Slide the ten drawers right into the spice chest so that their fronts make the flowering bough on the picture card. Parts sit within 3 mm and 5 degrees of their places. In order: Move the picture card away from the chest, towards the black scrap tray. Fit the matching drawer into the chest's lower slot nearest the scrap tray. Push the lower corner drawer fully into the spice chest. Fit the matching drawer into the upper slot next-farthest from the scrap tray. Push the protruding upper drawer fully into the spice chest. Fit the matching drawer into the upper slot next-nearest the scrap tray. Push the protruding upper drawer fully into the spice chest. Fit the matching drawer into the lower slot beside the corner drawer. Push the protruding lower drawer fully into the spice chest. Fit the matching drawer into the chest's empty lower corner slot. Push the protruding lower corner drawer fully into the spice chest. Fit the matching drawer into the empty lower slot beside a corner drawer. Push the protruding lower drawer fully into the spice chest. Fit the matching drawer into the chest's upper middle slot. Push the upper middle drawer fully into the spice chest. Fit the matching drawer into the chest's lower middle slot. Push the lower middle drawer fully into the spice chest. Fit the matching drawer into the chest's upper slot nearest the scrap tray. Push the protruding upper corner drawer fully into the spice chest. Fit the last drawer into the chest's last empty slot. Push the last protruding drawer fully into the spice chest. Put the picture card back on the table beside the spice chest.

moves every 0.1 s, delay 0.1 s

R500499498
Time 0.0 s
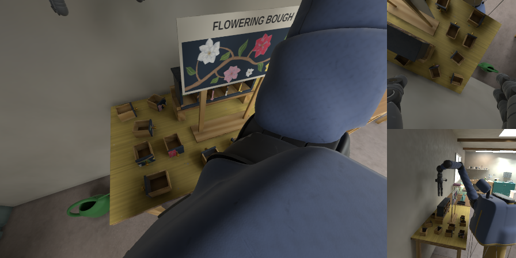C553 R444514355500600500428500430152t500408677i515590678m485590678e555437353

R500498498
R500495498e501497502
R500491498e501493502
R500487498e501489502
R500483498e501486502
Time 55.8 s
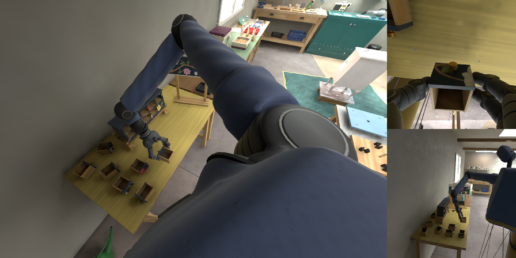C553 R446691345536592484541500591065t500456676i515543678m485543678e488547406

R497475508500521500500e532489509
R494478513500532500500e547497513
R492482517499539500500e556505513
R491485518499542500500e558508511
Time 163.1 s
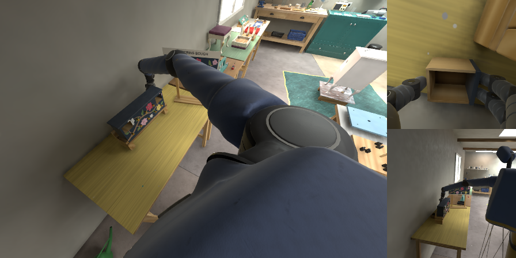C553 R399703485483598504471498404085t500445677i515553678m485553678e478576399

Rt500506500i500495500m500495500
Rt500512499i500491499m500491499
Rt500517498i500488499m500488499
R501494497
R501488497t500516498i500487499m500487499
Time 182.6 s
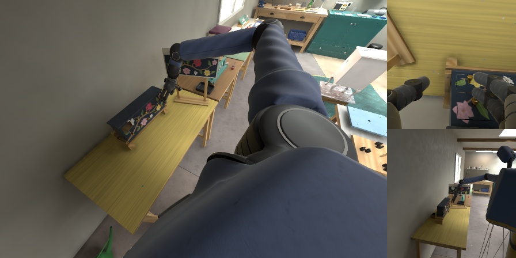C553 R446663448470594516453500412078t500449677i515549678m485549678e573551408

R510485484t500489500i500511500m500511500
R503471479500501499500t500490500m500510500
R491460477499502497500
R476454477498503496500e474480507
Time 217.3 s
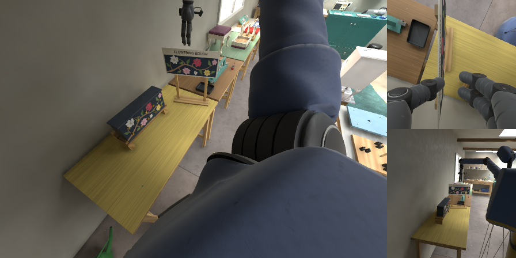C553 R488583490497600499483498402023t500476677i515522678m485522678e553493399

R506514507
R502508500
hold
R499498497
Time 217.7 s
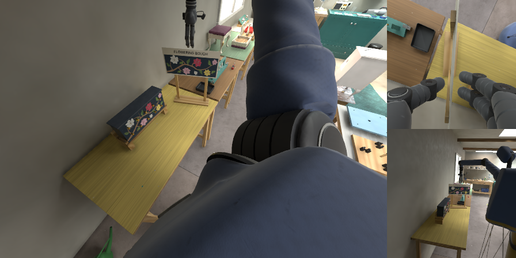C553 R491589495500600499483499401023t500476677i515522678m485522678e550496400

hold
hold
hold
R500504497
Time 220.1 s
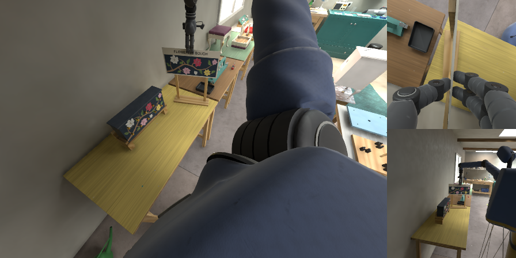C553 R491600495500600500484500401000t500490676i515510678m485510678e552501403

R500492497i500485494m500486494
R500489497
R500486497i500486494
R500486497
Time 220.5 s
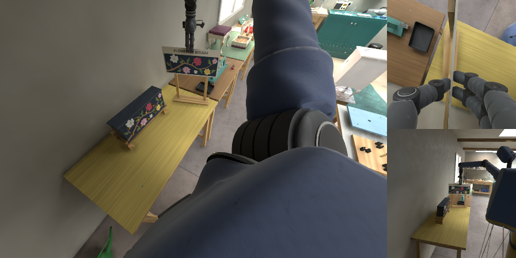C553 R491598495500600500484500401000t500489676i515509678m485510678e552501402

R500486497
R500490498
hold
hold
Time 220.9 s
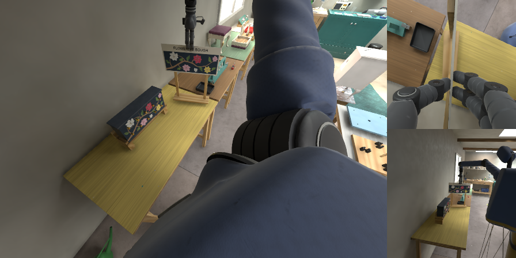C553 R491594495500600500484500401000t500489676i515509678m485510678e551499402

hold
hold
hold
R500496496
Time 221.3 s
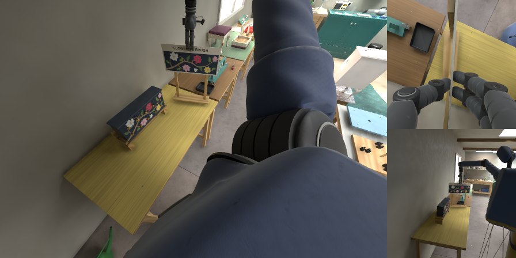C553 R491595495500600500484500401000t500489676i515509678m485509678e551499402

R501496496e493501501
Re492501501
R500496497
hold
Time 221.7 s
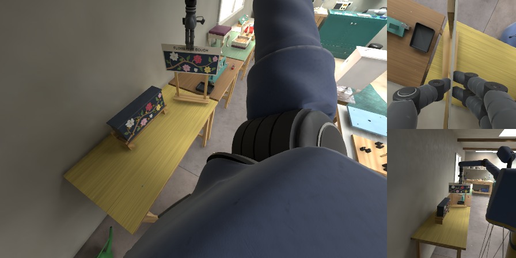C553 R491594495500600500484500401000t500489676i515509678m485510678e551498401

hold
R501497493501498500500
R501497487501496500500
R502496482500493500500
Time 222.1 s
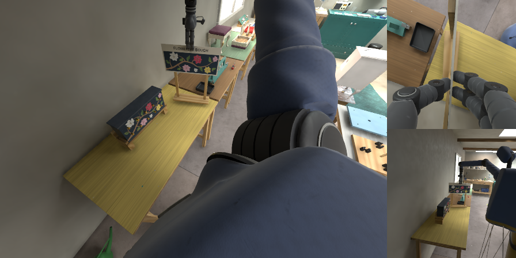C553 R492595493500600500486500401000t500489676i515509678m485509678e553498401

R501496480500491500500
R501497477500489500500
R501497474500487500500
R502496471500486500500
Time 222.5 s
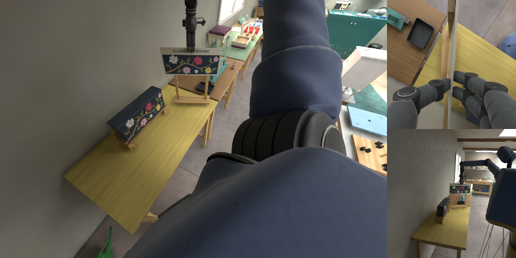C553 R492594485500600501500501400000t500489676i515509678m485509678e560496399

R502496469499485500500
R502497469499484500500e516499495
R502497469500484500500e516499495
R501496469500484500500e516500495
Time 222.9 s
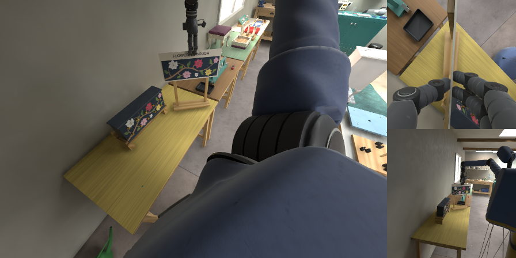C553 R493594473500600500523500403000t500489676i515509678m485509678e570496396

R499497468499484500500e514501496
R492497466499485500500e508500497
R484497464500486500500e503499498
R476497462500487500500e497498500
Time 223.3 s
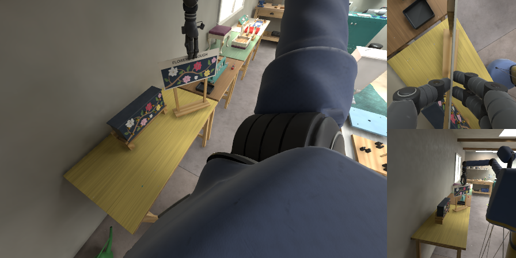C553 R491594460500600501545500411000t500489676i515509678m485510678e577495394

R470496461499489500500e491496502
R467496461499490501500e487494502
R467497461499491501500e486494502
R467497460499491501500e484494502
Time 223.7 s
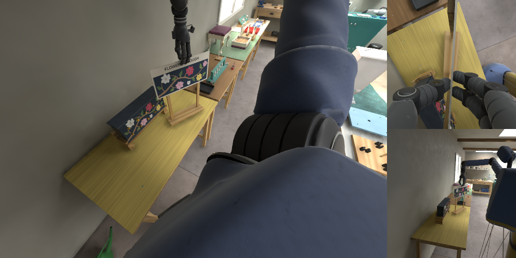C553 R478594444500600501559500419000t500489676i515509678m485509678e575492393

R467497460500491500500
R468498461500491500500
R467497461499491501500
R466497461499491501500e478493502
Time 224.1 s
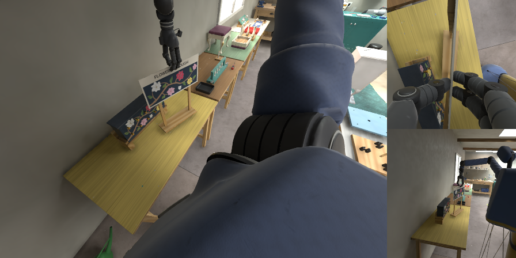C553 R464595428501600501570500428000t500489676i515509678m485509678e567488394

R466498461500491501500e475491501
R466498460500490501500e474492501
R468499460499491501500e474495502
R470499462499492501500e475495501
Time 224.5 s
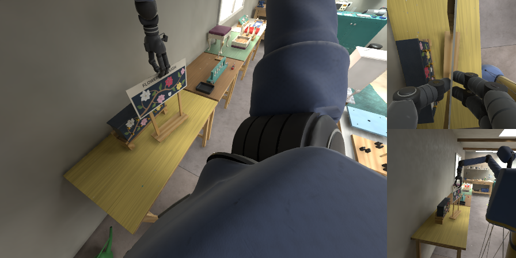C553 R450595412500600501579500439000t500489676i515509678m485509678e557484394

R473500466500492501500e476496501
R476500470500493501500e478497501
R480499474499495501500e481499501
R485498479499496500500
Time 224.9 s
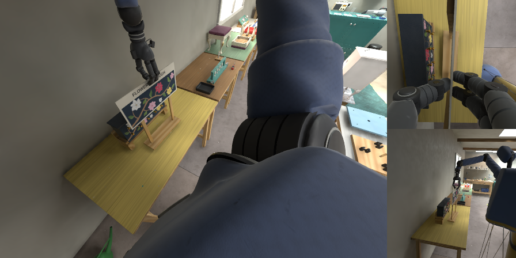C553 R439596398500600501585500448000t500489676i515509678m485509678e546481394

R488499484500497500500
R493501490
R498505495
R501506498
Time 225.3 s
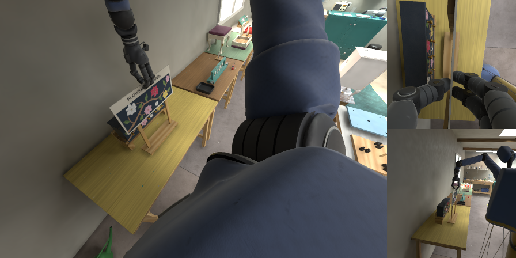C553 R435598393500600500587500451000t500489676i515509678m485509678e540480394

R501505499500500501500
R500502499
hold
hold
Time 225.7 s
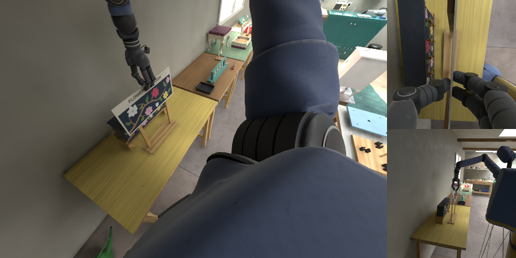C553 R435600393500600500587500451000t500489676i515509678m485509678e540482395

hold
R500499498
R500500498
hold
hold
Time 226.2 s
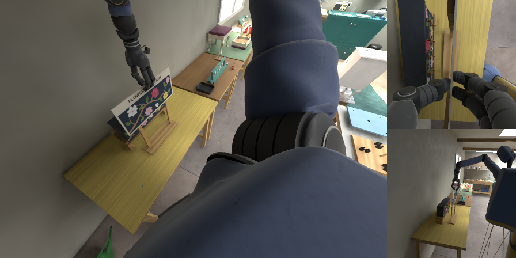C553 R435601393500600500587500451000t500489676i515509678m485509678e540482395

R500497498
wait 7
R500498498t500513494i500491496m500490495
Rt500504498i500497499m500497499
Rt500499500i500501500m500501500
Rt500498500i500502500m500502500
R500499498t500497500i500503500m500503500
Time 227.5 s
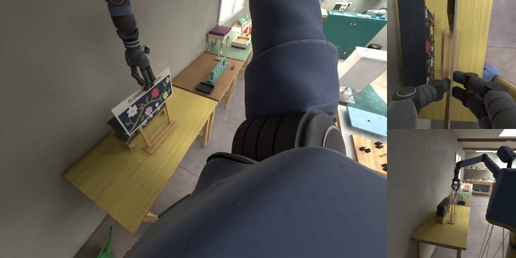C553 R435600393500600500587500451001t500488676i515510678m485511678e540482395

Rt500496500i500505500m500505500
Rt500493500i500507500m500507500
Rt500493500
Rt500494500
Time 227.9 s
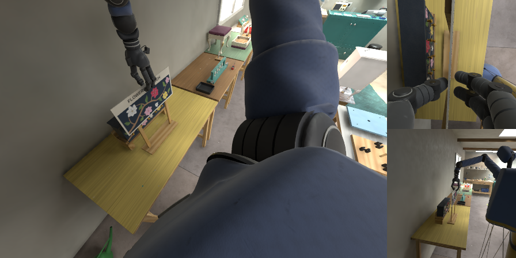C553 R435600393499600500587501451012t500482677i515516678m485516678e540482395

Rt500499500
R500497498t500498500i500504500m500504500
R500491498m500503500
R500483498t500496500i500506500m500505500
